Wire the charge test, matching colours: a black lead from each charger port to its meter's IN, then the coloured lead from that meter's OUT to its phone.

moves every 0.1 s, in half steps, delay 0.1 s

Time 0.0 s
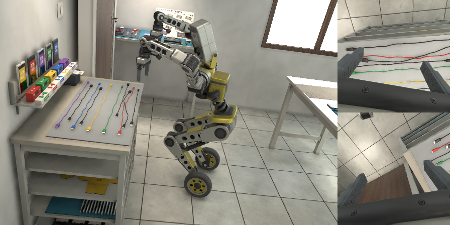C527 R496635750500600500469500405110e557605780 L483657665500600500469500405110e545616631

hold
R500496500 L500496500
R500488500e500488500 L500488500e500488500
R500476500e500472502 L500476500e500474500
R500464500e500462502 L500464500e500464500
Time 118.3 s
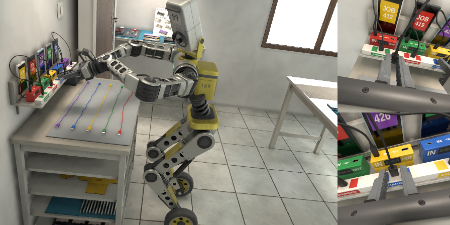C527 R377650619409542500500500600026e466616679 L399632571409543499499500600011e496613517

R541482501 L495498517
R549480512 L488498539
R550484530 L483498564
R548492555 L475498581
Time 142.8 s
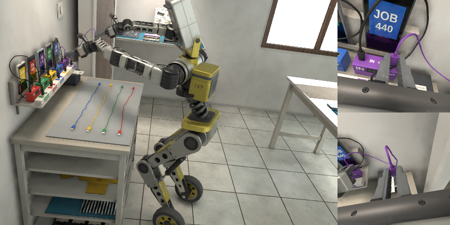C527 R398619729409542499499500600012e519601744 L364643681410544499499499600015e452618621

L497504496
L500506500
L499508504498498500500
L499510508
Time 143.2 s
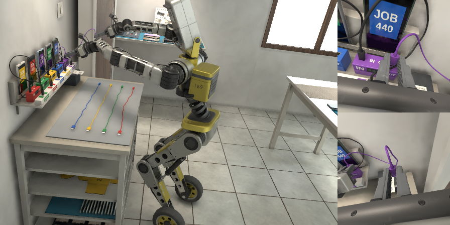C527 R398619729409542499499500600012e519601744 L365643682410543498497500600015e453618622

L500508510
L499510508
L499512504
L500518502502502498500
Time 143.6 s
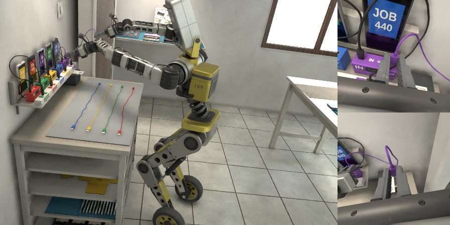C527 R398619729409542499499500600012e519601744 L365643682409542497497500600015e454619624

L500524498501502496500
L502532500
L502540500501500492500
L504548501
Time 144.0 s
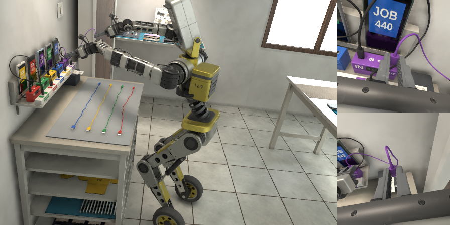C527 R398619729409542499499500600012e519601744 L365645682409541498497500600015e453619622

L504548501500500488500
L504546501500500488500
L504542501
L502530500500500490500
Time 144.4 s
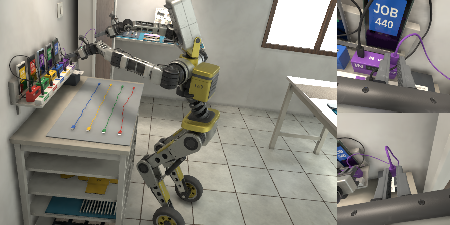C527 R399619729409541499499500600012e519601744 L365645682409541498498500600015e453620622

L500518500501500492500
L500510500
L498502500499500496500
hold
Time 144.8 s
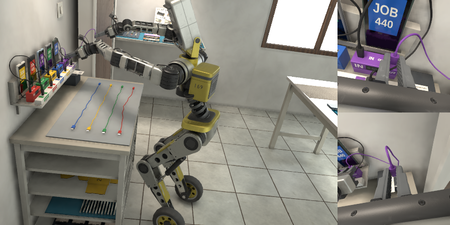C527 R398619729409542499499500600012e519601744 L365645682409542498498500600015e453619622

hold
L500500500502500500511
hold
hold
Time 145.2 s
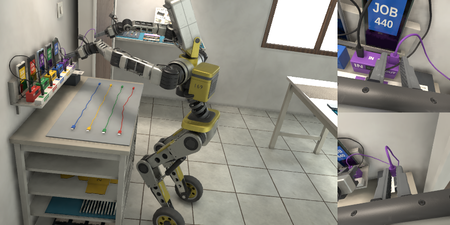C527 R398619729409542499499500600012e519601744 L365645682410543498498500600026e453619622

hold
R502498500500502500500 L504500499
R506494501500508500500 L512496500
R513488504500516498500 L528486499
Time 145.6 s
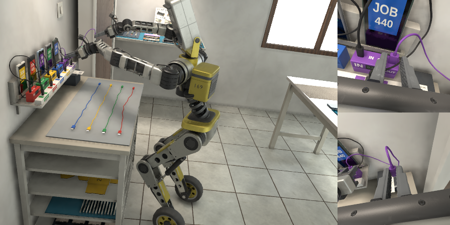C527 R398619729409542500501500600012e519600744 L365645682410543498498500600026e453619622

R519482505500526498500 L547478500500502500500
R523476504502532500500 L565478501500506500500
R525470504502536502500 L580484503500510500500
R527470505500538500500 L585492502500514500500
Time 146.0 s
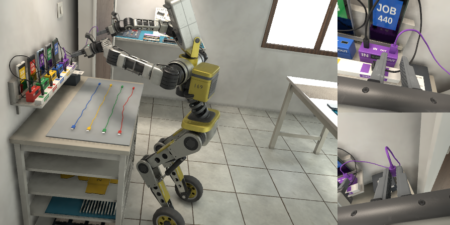C527 R403614731412542522524499597012e520594741 L379641682409542502502499600026e449614612

R527472505500538500500 L589500497500518498500
R527474505500536500500 L575504477500520500500
R529474505500536500500 L552506450498520500500
R527476505500532500500e491470471 L530508426498518500500
